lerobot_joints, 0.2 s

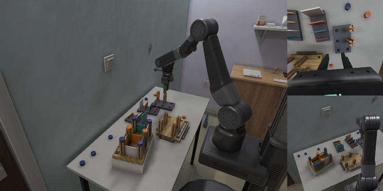R joints 24 40 81 0 58 -27, 512 -269 167, 0 0 -100, 6 -100 0, 40. Torso joints 463. Base. Camera 121 838 747, 41 -78 -47, -89 -46 1
{"j1.pos": 23.6, "j2.pos": 40.4, "j3.pos": 81.3, "j4.pos": -0.2, "j5.pos": 58.3, "j6.pos": -26.9, "grip.pos": 36, "t1.pos": 462.7, "forward.pos": 0.0, "left.pos": 0.0, "turn_left.pos": 0.0}

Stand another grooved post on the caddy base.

{"j1.pos": 27.2, "j2.pos": 44.4, "j3.pos": 73.4, "j4.pos": 0.2, "j5.pos": 61.8, "j6.pos": -31.7, "grip.pos": 36, "t1.pos": 462.7, "forward.pos": 0.0, "left.pos": 0.0, "turn_left.pos": 0.0}
